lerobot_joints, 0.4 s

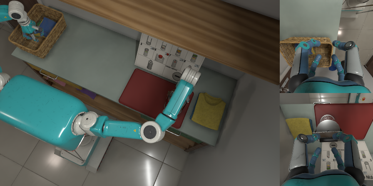R joints 86 101 -65 72 101 -110 -50, 383 -628 299, 0 -1 -100, 73 68 -1, 47, tips 0 -30 123, 30 0 123, 0 30 123, -30 0 123. L joints 114 81 -85 113 -61 95 -79, 386 287 282, -1 1 -100, -71 -71 0, 46, tips 0 30 123, 29 0 123, 0 -29 123, -30 0 123. Torso joints 380. Base. Camera -44 -583 1330, 31 14 -94, 40 -92 0
{"right_j1.pos": 86.0, "right_j2.pos": 100.6, "right_j3.pos": -64.8, "right_j4.pos": 71.6, "right_j5.pos": 100.6, "right_j6.pos": -109.9, "right_j7.pos": -49.7, "right_grip.pos": 37, "right_thumb_x.pos": 0.0, "right_thumb_y.pos": -30.1, "right_thumb_z.pos": 122.8, "right_index_x.pos": 30.0, "right_index_y.pos": 0.0, "right_index_z.pos": 123.5, "right_middle_x.pos": 0.0, "right_middle_y.pos": 29.9, "right_middle_z.pos": 123.3, "right_ring_x.pos": -30.0, "right_ring_y.pos": 0.0, "right_ring_z.pos": 123.0, "left_j1.pos": 114.2, "left_j2.pos": 80.9, "left_j3.pos": -84.9, "left_j4.pos": 113.3, "left_j5.pos": -60.7, "left_j6.pos": 94.7, "left_j7.pos": -79.2, "left_grip.pos": 36, "left_thumb_x.pos": 0.0, "left_thumb_y.pos": 29.9, "left_thumb_z.pos": 123.4, "left_index_x.pos": 29.5, "left_index_y.pos": 0.0, "left_index_z.pos": 123.2, "left_middle_x.pos": 0.0, "left_middle_y.pos": -29.3, "left_middle_z.pos": 122.9, "left_ring_x.pos": -29.5, "left_ring_y.pos": 0.0, "left_ring_z.pos": 122.9, "t1.pos": 379.7, "forward.pos": 0.0, "left.pos": 0.0, "turn_left.pos": 0.0}

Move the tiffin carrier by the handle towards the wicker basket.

{"right_j1.pos": 88.8, "right_j2.pos": 99.2, "right_j3.pos": -70.1, "right_j4.pos": 70.5, "right_j5.pos": 101.1, "right_j6.pos": -107.6, "right_j7.pos": -50.7, "right_grip.pos": 37, "right_thumb_x.pos": 0.0, "right_thumb_y.pos": -30.1, "right_thumb_z.pos": 123.3, "right_index_x.pos": 29.9, "right_index_y.pos": 0.0, "right_index_z.pos": 123.6, "right_middle_x.pos": 0.0, "right_middle_y.pos": 30.2, "right_middle_z.pos": 123.4, "right_ring_x.pos": -30.1, "right_ring_y.pos": 0.0, "right_ring_z.pos": 123.3, "left_j1.pos": 114.3, "left_j2.pos": 80.8, "left_j3.pos": -84.9, "left_j4.pos": 113.2, "left_j5.pos": -60.6, "left_j6.pos": 94.7, "left_j7.pos": -79.1, "left_grip.pos": 37, "left_thumb_x.pos": 0.0, "left_thumb_y.pos": 30.5, "left_thumb_z.pos": 123.2, "left_index_x.pos": 29.8, "left_index_y.pos": 0.0, "left_index_z.pos": 123.0, "left_middle_x.pos": 0.0, "left_middle_y.pos": -29.6, "left_middle_z.pos": 123.0, "left_ring_x.pos": -29.9, "left_ring_y.pos": 0.0, "left_ring_z.pos": 123.0, "t1.pos": 379.6, "forward.pos": 0.0, "left.pos": 0.0, "turn_left.pos": 0.0}
